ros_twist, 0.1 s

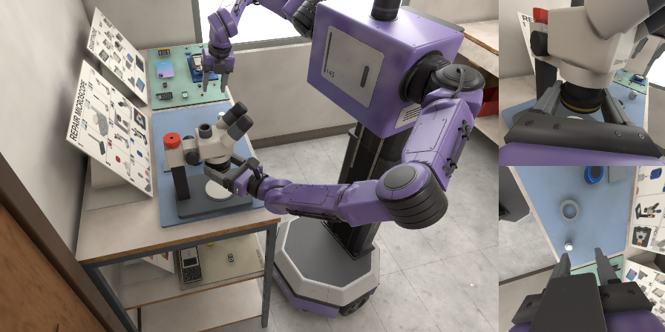R 382 -319 1039, 15 -14 -98, 94 -27 18, 48. L 496 -53 970, 42 -91 0, -91 -42 0, 71. Base. Camera 739 575 1607, -34 -63 -70, -88 48 0

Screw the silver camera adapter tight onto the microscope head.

right_twist: {linear: {x: -0.087, y: -0.090, z: -0.217}, angular: {x: 0.35, y: 0.30, z: 0.09}}
right_gripper: {position: 0.048}
left_twist: {linear: {x: 0.000, y: 0.000, z: 0.000}, angular: {x: 0.00, y: 0.00, z: 0.00}}
left_gripper: {position: 0.061}
cmd_vel: {linear: {x: 0.000, y: 0.000}, angular: {z: 0.00}}
